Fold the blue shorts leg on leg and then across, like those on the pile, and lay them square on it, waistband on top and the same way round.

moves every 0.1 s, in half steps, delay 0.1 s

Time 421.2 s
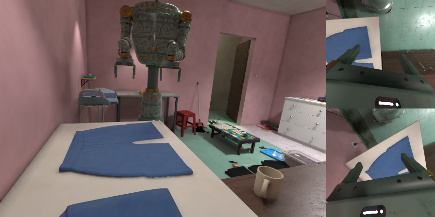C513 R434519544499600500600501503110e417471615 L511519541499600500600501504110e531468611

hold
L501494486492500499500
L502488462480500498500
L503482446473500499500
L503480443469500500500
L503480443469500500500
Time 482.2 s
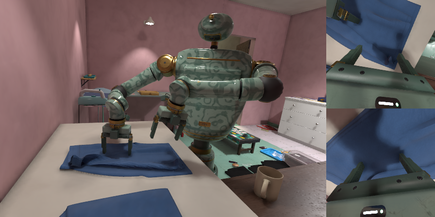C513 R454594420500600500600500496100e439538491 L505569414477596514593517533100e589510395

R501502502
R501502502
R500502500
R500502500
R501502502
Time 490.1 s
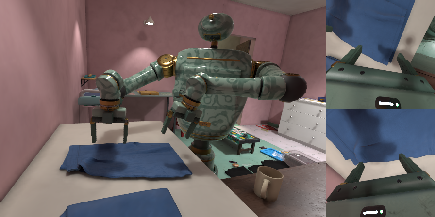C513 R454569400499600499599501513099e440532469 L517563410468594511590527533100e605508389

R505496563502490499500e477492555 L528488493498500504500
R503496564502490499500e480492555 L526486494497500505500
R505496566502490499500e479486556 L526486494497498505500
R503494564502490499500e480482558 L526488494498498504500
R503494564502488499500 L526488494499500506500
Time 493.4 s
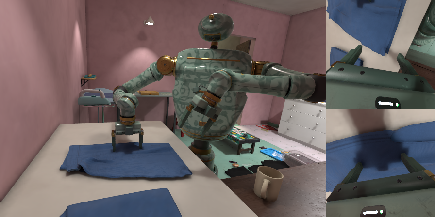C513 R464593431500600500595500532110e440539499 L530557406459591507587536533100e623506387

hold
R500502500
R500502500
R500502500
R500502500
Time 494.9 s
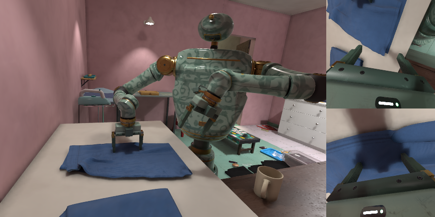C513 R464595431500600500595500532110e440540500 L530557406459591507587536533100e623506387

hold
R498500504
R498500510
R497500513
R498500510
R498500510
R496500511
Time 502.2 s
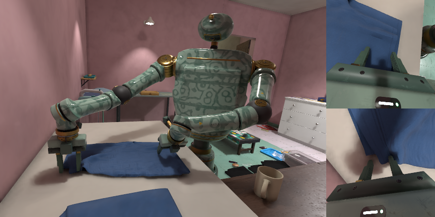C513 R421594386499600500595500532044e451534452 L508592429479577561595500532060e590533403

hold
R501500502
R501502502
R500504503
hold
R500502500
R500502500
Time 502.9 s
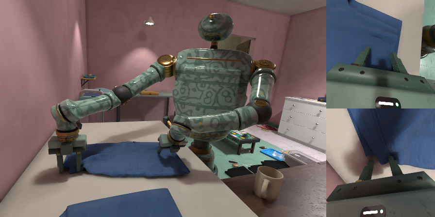C513 R421595386500600500595500532044e451534452 L508592429479577561595500532060e590533403

hold
R501502502
hold
R500502500
R500504500500500500495
hold
R501502502
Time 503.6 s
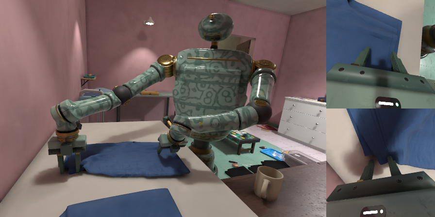C513 R421595386500600501595500532039e451534452 L508592429479577561595500532060e590533403

hold
R501502502498500501494
hold
R501504502
hold
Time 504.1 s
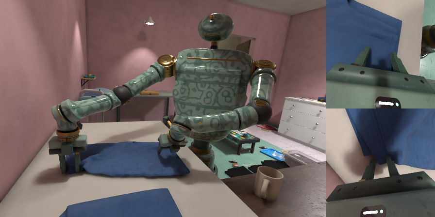C513 R422595387499600500595500532033e451534453 L508592429479577561595500532060e590533403

R501502502500500500495
hold
R500504500500500500491
R501504502
R501502502500500500503
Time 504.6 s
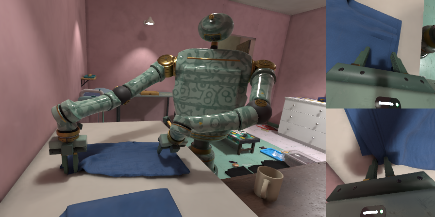C513 R422595387500600500595500532019e451534452 L508592429479577561595500532060e590533403

hold
R500504500500500500493
R503502500
hold
hold
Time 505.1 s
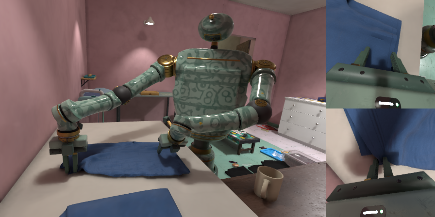C513 R422595387500600500595500532015e451534452 L508592429479577561595500532060e590533403

R501504502498500501495
hold
hold
hold
R501502502500500500497
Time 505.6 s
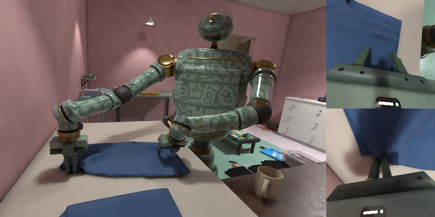C513 R422595387500600500595500532010e451535453 L508592429479577561595500532060e590533403

R501502502500500500497
hold
hold
hold
R501504502
hold
R501502502
hold
hold
R501504502
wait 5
R500502503
hold
R501504502
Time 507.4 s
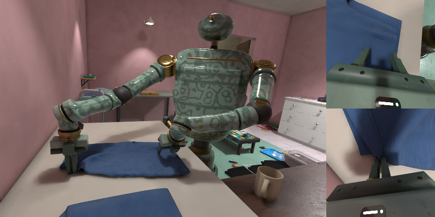C513 R423595387499600499595501532007e451535454 L508592429479577561595500532060e590533403

hold
hold
hold
hold
hold
R501502502
hold
R500504503
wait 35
R498494501
R495490504502500499500
R495488504
R495486504502500499495
R492490506
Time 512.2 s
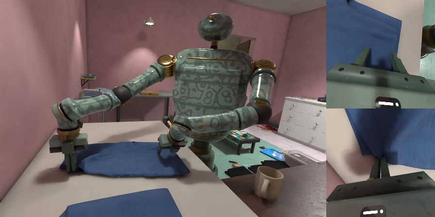C513 R422593387500600500595500532004e450534454 L508592429479577561595500532060e590533403

R490496510 L501500502
R490498513
R490498513
R490500510
R489500512
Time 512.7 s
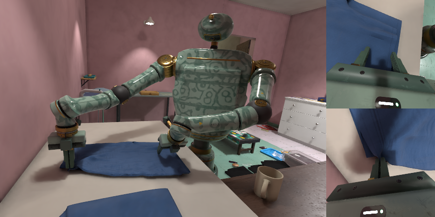C513 R419592390500600501595499532003e449534456 L508592429479577561595500532060e590533403

R490500513
R490498513
R490498513
R490498510
R494500508
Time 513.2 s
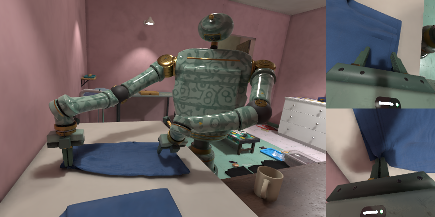C513 R416592393500600501595499532003e447534458 L508592429479577561595500532060e590533403

hold
hold
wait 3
R500496503
R498494507
R496494511498500501500
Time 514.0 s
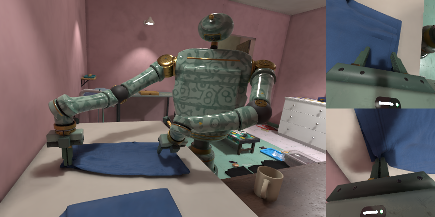C513 R416592394500600501595499532003e446534459 L508592429479577561595500532060e590533403

R496494511498500501510
R497496505498500501507
R497498503500500500515
R497500500
R499500498500500500509
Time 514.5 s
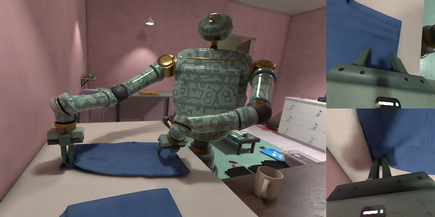C513 R414591395500600500595500532018e445534461 L508592429479577561595500532060e590533403

R499500498
R497498500500500500508
hold
R498496501500500500506
R501482502
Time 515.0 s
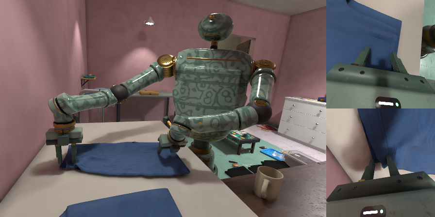C513 R414591395500600500595500532040e446534460 L508592429479577561595500532060e590533403

R504464505500500500505
R506456508
R506456511
R504462520
R504468533
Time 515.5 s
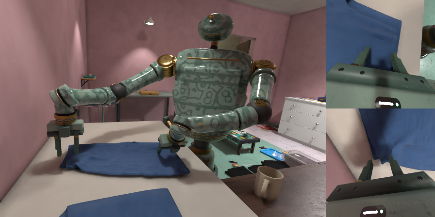C513 R415582397500600500595500532045e442532465 L508592429479577561595500532060e590533403

R503470539
R503470539
R503472539
R503472539
R503470539
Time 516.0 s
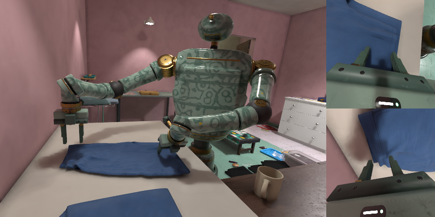C513 R416574407499600500595501532045e436530477 L508592429479577561595500532060e590533403

R503472536
R503482523
hold
hold
hold
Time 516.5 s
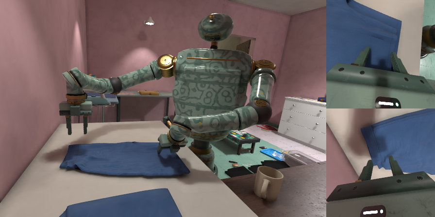C513 R416569413499600500595501532045e434527482 L508592429479577561595500532060e590533403

hold
hold
hold
L498502501
L500502503
L500502503
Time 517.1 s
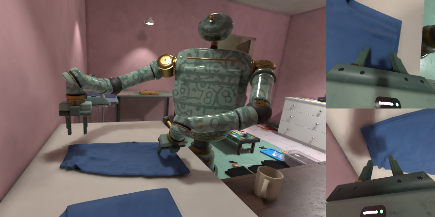C513 R416570413500600500595500532045e434527482 L508592430479577561595500532060e590533404

L501502502
L501502502
L501502502
L501502502
L500504503
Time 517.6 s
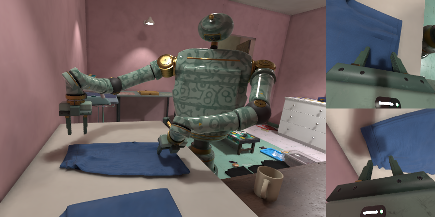C513 R416570413500600500595500532045e434527482 L508593430479577561595500532060e590533404

hold
L500502500
L500502500
L500502503
L500502503
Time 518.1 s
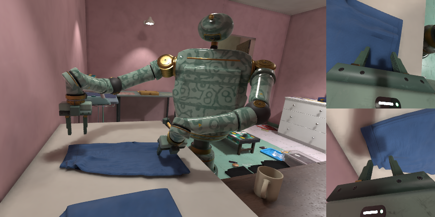C513 R416570413500600500595500532045e434527482 L508594430479577561595500532060e590534404

L501502502
L501502502
L500502503
L500504503
L500500500
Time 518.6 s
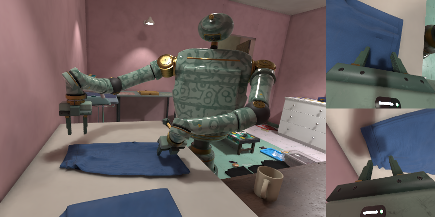C513 R416569413500600500595500532045e434527482 L508594430479577561595500532060e589534405

hold
L501498502
hold
hold
hold
L496490508502500499500
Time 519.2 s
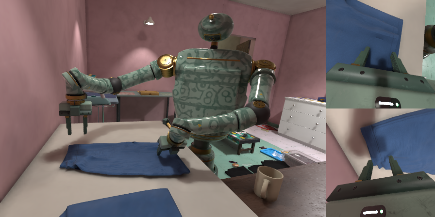C513 R416570413500600500595500532045e434527482 L508594430479577561595500532060e590534404

L494480515
L491474518
L491476520
L487484531
L484494544
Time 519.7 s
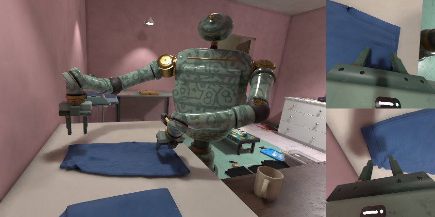C513 R416569413500600500595500532045e434527482 L506589436480577561595500532060e588532404

L481500549
L479500550
L482498551
L484500547
L488508533
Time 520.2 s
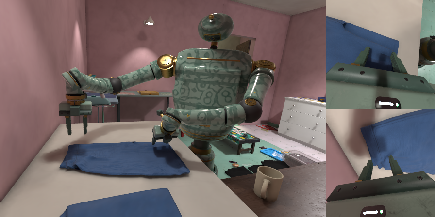C513 R416569413500600500595500532045e434527482 L501589449480576561595499532060e583533408

L494514518
L498518510
L498516507
L499510506
hold
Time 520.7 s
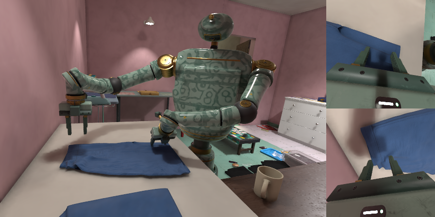C513 R416570413500600500595500532045e434527482 L499593452480576561595499532060e581535411

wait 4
L500500500
L500502500
L501502502
L501502502
hold
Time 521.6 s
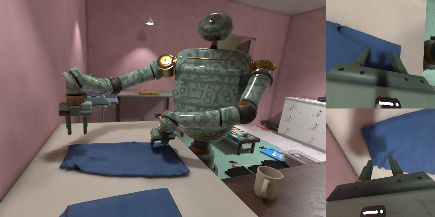C513 R416570413500600500595500532045e434527482 L499593452480576561595500532060e581536411

L500502500
L500502500
L500502500
L501502502
L501502502
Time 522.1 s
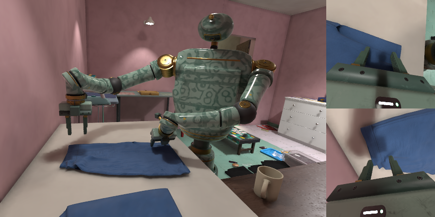C513 R416569413500600500595500532045e434527482 L499594452480576561595500532060e581536411

L500500500
L500498500
hold
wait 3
L501500504
L502500509
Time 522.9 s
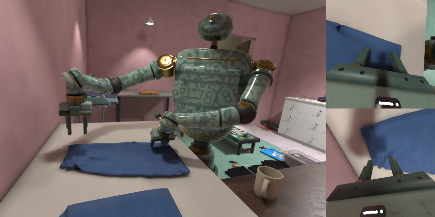C513 R416570413500600500595500532045e434527482 L499594452480576561595500532060e581536411

L500500510498500501500
L499500511
L499500511
L500500510
L500500510
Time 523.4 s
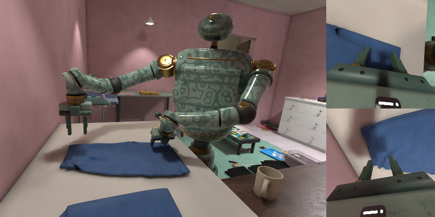C513 R416570413500600500595500532045e434527482 L499594455479577561595500532060e581536412

L500500513
L500500513
L500500510
L500500510
L500498510
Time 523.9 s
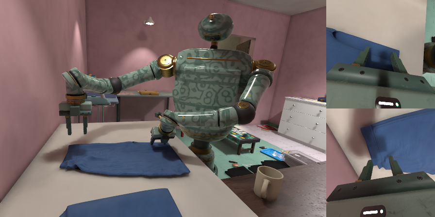C513 R416570413500600500595500532045e434527482 L499594458479577561595500532060e581537412

hold
hold
L500500500
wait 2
L502490496
L501480492
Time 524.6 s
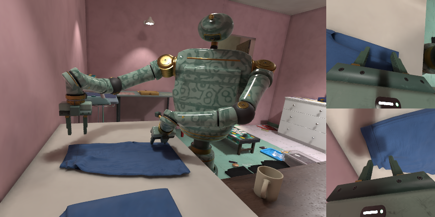C513 R416570413500600500595500532045e434527482 L499594458479577561595500532060e581536412

L501474489
L503472487
L507480477499500498500
L512490461496500498500
L515496449494500499500
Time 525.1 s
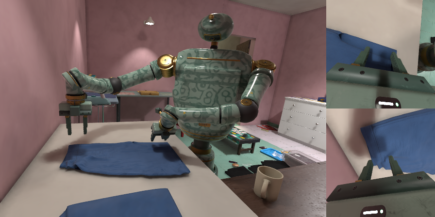C513 R416569413500600500595500532045e434527482 L500588453480577560595500532060e582533408

L517498448493500498500
L517500448495500497500
L516500450495500497500
L514504463
L508512481
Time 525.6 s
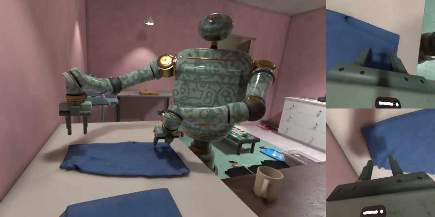C513 R416570413500600500595500532045e434527482 L504588439481581556595500532060e586530404

L504516492
L502516496
L502516496
L502516496
L500512503
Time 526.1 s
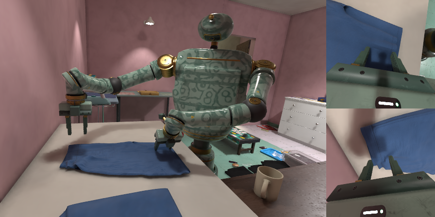C513 R416570413500600500595500532045e434527482 L505593437481581556595500532060e586532405

L497504513
L495500517
L497500518
L495500519
L495500519
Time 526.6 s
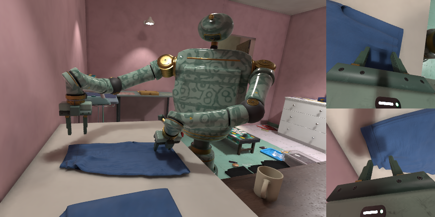C513 R416569413500600500595500532045e434527482 L504594440481581556595500532060e585533407

L495500519
L495498519
L495498519
L495500519
L494500518
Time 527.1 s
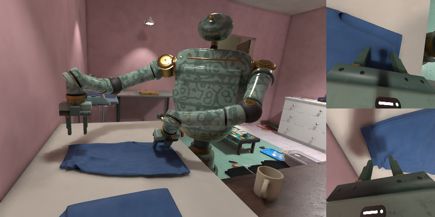C513 R416570413500600500595500532045e434527482 L503594445481581556595500532060e583533408

L494500518
L495500519
L496500521
L495500519
L495500519
